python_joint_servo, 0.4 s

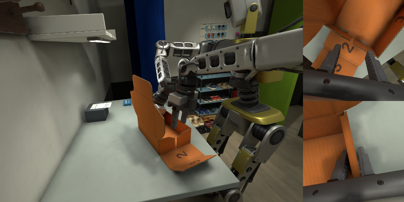R joints 98 17 -127 101 -123 58 -93, 498 -77 22, 49 -5 -87, 18 -97 16, 20. L joints 105 44 -110 115 90 -70 11, 419 142 126, 14 -8 -99, -86 -50 -8, 50. Torso joints 424. Base. Camera 618 599 412, -20 -91 -36, -97 24 -7
right.servo_j([1.718, 0.300, -2.218, 1.759, -2.145, 1.014, -1.622])
right.gripper.move(0.020)
left.servo_j([1.838, 0.766, -1.912, 2.015, 1.571, -1.224, 0.186])
left.gripper.move(0.050)
torso.move(0.424)
base.move(0.000, 0.000, 0.000)

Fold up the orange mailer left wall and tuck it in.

right.servo_j([1.693, 0.294, -2.237, 1.757, -2.214, 1.017, -1.570])
right.gripper.move(0.018)
left.servo_j([1.887, 0.960, -1.893, 2.181, 1.412, -1.126, 0.915])
left.gripper.move(0.027)
torso.move(0.426)
